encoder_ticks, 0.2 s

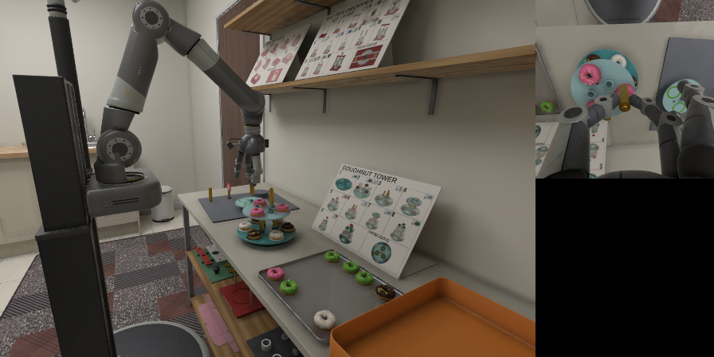R joints -1 13 -8 119 -9 56 -111, 502 -36 985, 0 4 -100, 8 100 4, 13, tips 0 -20 175, 30 94 176, 0 16 177, -30 94 176. Torso joints 740. Base. Camera 52 -991 1246, 46 85 -24, 88 -48 0
2040,2201,1961,3404,1944,2685,786,13,0,-20,175,30,94,176,0,16,177,-30,94,176,740,0,0,2048

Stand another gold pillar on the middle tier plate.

2048,2219,1924,3387,1954,2688,735,0,0,-12,172,30,94,176,0,4,173,-30,94,176,740,0,0,2048
